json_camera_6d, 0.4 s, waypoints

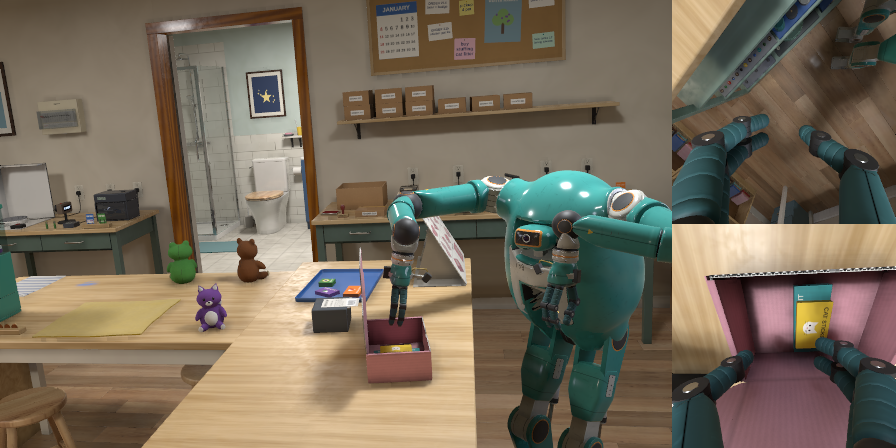R 161 248 1756, -10 97 21, -3 21 -98, 67, tips 0 -43 145, 12 42 146, -12 41 146. L 548 235 1569, -3 99 13, 82 -5 57, 32, tips 0 25 146, 12 -24 147, -12 -25 147. Base. Camera 732, -8 -98 -21
{"right": {"position": [0.161, 0.248, 1.756], "rotation": [0.994, 0.109, -0.011, -0.034, 0.210, -0.977], "gripper": 0.067, "thumb": [0.000, -0.043, 0.145], "index": [0.012, 0.042, 0.146], "middle": [-0.012, 0.041, 0.146]}, "left": {"position": [0.548, 0.235, 1.569], "rotation": [-0.576, -0.121, 0.808, 0.817, -0.049, 0.575], "gripper": 0.032, "thumb": [0.000, 0.025, 0.146], "index": [0.012, -0.024, 0.147], "middle": [-0.012, -0.025, 0.147]}, "base": [0.000, 0.000, 0.000]}

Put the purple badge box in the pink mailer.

{"right": {"position": [0.181, 0.211, 1.900], "rotation": [0.987, 0.120, -0.106, -0.130, 0.219, -0.967], "gripper": 0.068, "thumb": [0.000, -0.043, 0.145], "index": [0.012, 0.043, 0.146], "middle": [-0.012, 0.042, 0.146]}, "left": {"position": [0.548, 0.235, 1.569], "rotation": [-0.576, -0.120, 0.808, 0.817, -0.049, 0.575], "gripper": 0.032, "thumb": [0.000, 0.025, 0.145], "index": [0.012, -0.025, 0.147], "middle": [-0.012, -0.024, 0.147]}, "base": [0.000, 0.000, 0.000]}
